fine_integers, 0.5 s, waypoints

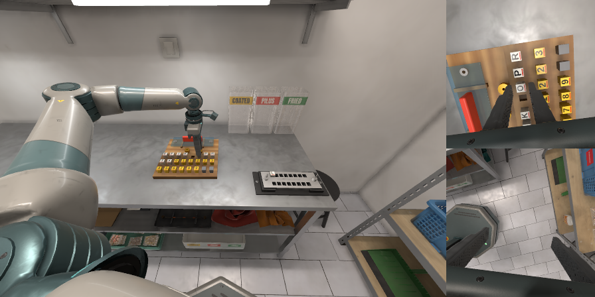R 338 -499 238, 0 0 -100, 0 -100 0, 128. L 581 365 65, 0 0 -100, -92 -40 0, 33. Base. Head 24 41. Camera 131 34 550, 69 31 -66, 41 -91 0
33823,-49880,23768,-31398,7,33,12800,58097,36485,6496,-26303,17158,33,3281,0,0,0,4197,7132

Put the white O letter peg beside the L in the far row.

33800,-49852,23793,-31405,6,16,12800,58035,36447,4373,-26293,17146,38,3281,-11,3,-6,4173,7135
